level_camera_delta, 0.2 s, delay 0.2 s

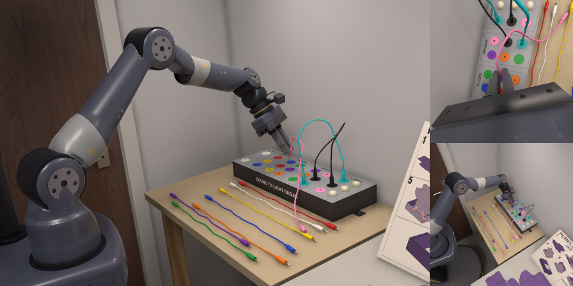R 161 429 1236, 45 87 -22, -53 6 -84, 8. Base. Camera 554, -3 30 95, 99 11 0

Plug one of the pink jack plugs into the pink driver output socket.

R569515463483494482492 B500500500
